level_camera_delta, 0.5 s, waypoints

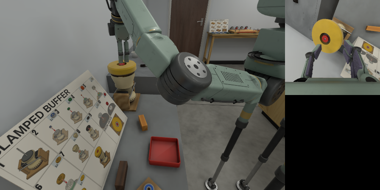R -101 163 630, -12 93 36, 29 38 -88, 66. Camera 470, -2 52 85, 100 4 0

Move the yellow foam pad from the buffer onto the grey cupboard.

R502567509
